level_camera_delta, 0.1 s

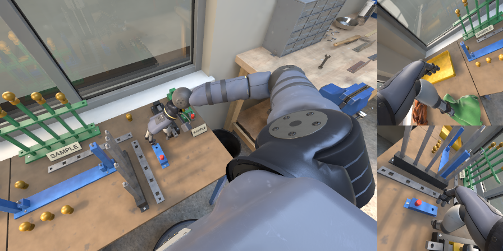R -114 609 367, 0 100 1, -95 0 -31, 41, tips 15 19 124, 24 75 126, 6 75 126, -10 40 66, -21 39 59. L -576 363 -153, 0 100 0, 67 0 -74, 96, tips 15 12 123, 21 -106 124, 4 -106 125, -13 -107 122, -28 -104 102. Base. Head -42 54. Camera 708, 0 81 58, 100 0 0

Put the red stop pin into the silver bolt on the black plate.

R501515464499487500500t500500500i500500500m500500500r500501500l501500500 L500500500 B500500500
